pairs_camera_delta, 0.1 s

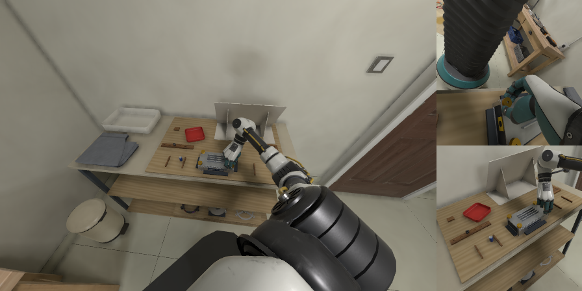R 76 106 790, -1 69 72, -68 52 -51, 15, tips 16 33 124, 24 64 125, 5 62 124, -10 43 56, -22 42 51. Base. Head -39 45. Camera 719, 0 -70 -72

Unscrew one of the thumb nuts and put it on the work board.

position x=-1 y=+0 z=-1 rotation rx=-0.5 ry=-3.1 rz=-4.1 grip=-15 thumb thumb_x=+2 thumb_y=+24 thumb_z=-10 index index_x=-2 index_y=-13 index_z=-4 middle middle_x=+0 middle_y=-10 middle_z=-4 ring ring_x=+0 ring_y=+0 ring_z=+0 little little_x=+0 little_y=+0 little_z=+0 | base forward=+0 left=+0 turn_left=+0.0
